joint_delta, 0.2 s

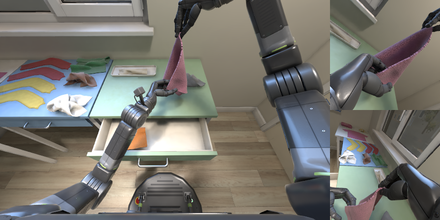R joints 91 21 -42 66 91 -82 -10, 603 -52 1103, -7 36 -93, 56 79 26, 0, tips 13 38 126, 24 48 125, 3 50 127, -12 47 122, -28 49 109. L joints 20 8 -29 117 11 -41 89, 518 -37 921, 34 -93 -14, -94 -34 0, 27, tips 15 -27 124, 21 -68 126, 4 -69 125, -13 -67 122, -28 -69 110. Torso joints 215. Base. Head 0 48. Camera 129 -1 1291, 58 0 -82, 0 -100 0

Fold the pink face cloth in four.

R501500500500500500500500t504526490i496490496m501492495r500500500l500500500 L509514489499493503524491t500496500i500505500m500505500r500504500l500504500 E499500
